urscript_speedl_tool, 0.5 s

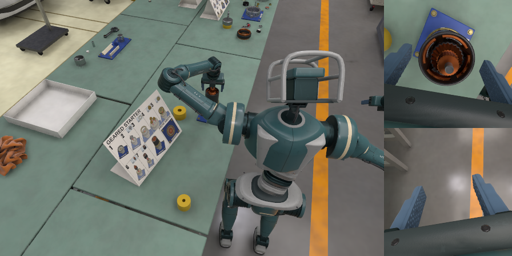R 926 918 968, 7 73 68, 100 0 -10, 66. L 115 955 1125, 4 97 25, 99 -1 -12, 96. Base. Camera 1171, 0 75 66, 100 0 0

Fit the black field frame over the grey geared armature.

speedl(in_tool([0.000, 0.000, 0.000, 0.00, 0.00, 0.00]), a=5) # right
rq_move(102) # right
speedl(in_tool([0.043, 0.107, -0.104, -0.18, 0.30, 0.37]), a=5) # left
rq_move(33) # left
set_base([0.000, 0.000, 0.000])
